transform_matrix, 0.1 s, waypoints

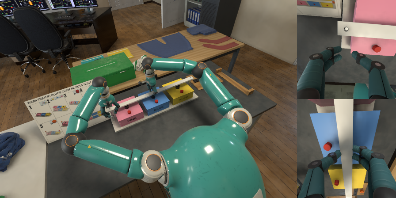R 566 -13 140, 0 -7 -100, 100 -2 0, 24, tips 0 -21 145, 12 20 146, -12 20 146. L 517 296 155, 0 0 -100, 0 -100 0, 25, tips 0 22 146, 12 -20 147, -12 -20 146. Base. Camera -132 296 850, 66 -25 -71, -44 -89 -9
right matrix: 0.018 1.000 -0.003 0.566 0.997 -0.018 -0.071 -0.013 -0.071 -0.002 -0.997 0.140; gripper: 0.024; thumb: 0.000 -0.021 0.145; index: 0.012 0.020 0.146; middle: -0.012 0.020 0.146
left matrix: 1.000 -0.003 -0.003 0.517 -0.003 -1.000 -0.001 0.296 -0.003 0.001 -1.000 0.155; gripper: 0.025; thumb: 0.000 0.022 0.146; index: 0.012 -0.020 0.147; middle: -0.012 -0.020 0.146
base: 0.000 0.000 0.000

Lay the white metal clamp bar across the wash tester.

right matrix: 0.018 1.000 -0.008 0.566 0.996 -0.019 -0.083 -0.014 -0.083 -0.007 -0.997 0.137; gripper: 0.009; thumb: 0.000 0.008 0.131; index: 0.012 -0.005 0.136; middle: -0.012 -0.005 0.136
left matrix: 1.000 0.005 -0.003 0.516 0.005 -1.000 -0.002 0.297 -0.003 0.002 -1.000 0.155; gripper: 0.026; thumb: 0.000 0.023 0.145; middle: -0.012 -0.019 0.146
